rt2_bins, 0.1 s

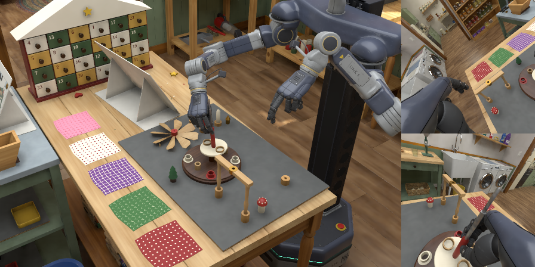R 566 -35 174, -19 33 -92, 76 65 8, 5, tips 16 36 124, 24 60 126, 6 52 124, -10 43 56, -22 42 51. L 482 249 380, 0 0 -100, -100 0 0, 96, tips 15 12 123, 24 -105 124, 6 -106 125, -10 -40 66, -22 -39 60. Base. Camera 1349 1079 1166, -44 -67 -60, -83 55 0

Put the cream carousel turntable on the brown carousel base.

0 128 128 128 128 128 128 255 128 128 128 128 128 128 128 128 128 128 128 128 128 128 128 128 128 128 128 128 128 0 128 128 128 128 128 128 128 128 128 128 128 128 128 128 128 128 128 128
